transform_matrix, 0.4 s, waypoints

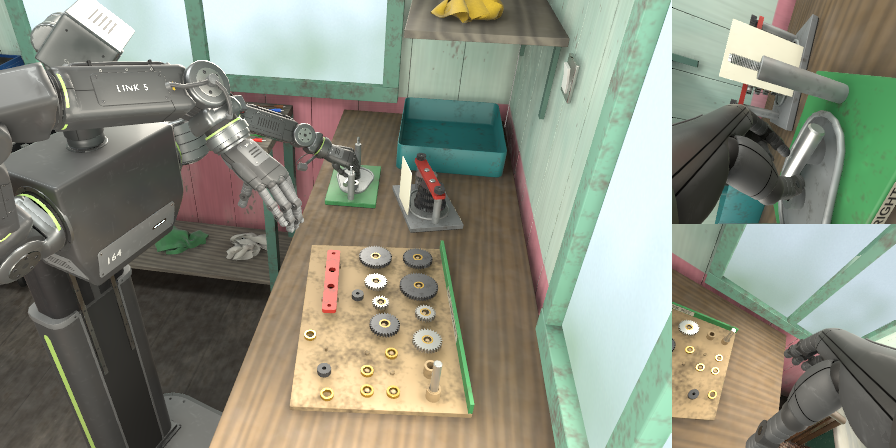R 424 8 416, 0 0 -100, 100 0 0, 81, tips 13 -10 103, 18 89 104, 3 90 105, -11 90 102, -24 88 86. L 213 737 50, 14 49 -86, -98 -7 -20, 13, tips 13 -21 104, 13 -58 105, 5 -36 63, -9 -33 55, -18 -33 50. Base. Camera 836 -567 883, -38 73 -57, 89 46 0
right matrix: 0.000 1.000 -0.003 0.424 1.000 0.000 -0.002 0.008 -0.002 -0.003 -1.000 0.416; gripper: 0.081; thumb: 0.013 -0.010 0.103; index: 0.018 0.089 0.104; middle: 0.003 0.090 0.105; ring: -0.011 0.090 0.102; little: -0.024 0.088 0.086
left matrix: 0.163 -0.977 0.140 0.213 -0.869 -0.075 0.488 0.737 -0.467 -0.201 -0.861 0.050; gripper: 0.013; thumb: 0.013 -0.021 0.104; index: 0.013 -0.058 0.105; middle: 0.005 -0.036 0.063; ring: -0.009 -0.033 0.055; little: -0.018 -0.033 0.050
base: 0.000 0.000 0.000

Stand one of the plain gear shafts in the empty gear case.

right matrix: 0.001 1.000 -0.002 0.425 1.000 -0.001 -0.001 0.007 -0.001 -0.002 -1.000 0.416
left matrix: 0.163 -0.978 0.134 0.213 -0.873 -0.080 0.480 0.737 -0.459 -0.195 -0.867 0.047; gripper: 0.008; thumb: 0.013 -0.025 0.104; index: 0.012 -0.054 0.105; middle: 0.006 -0.036 0.062; ring: -0.008 -0.034 0.056; little: -0.018 -0.033 0.049
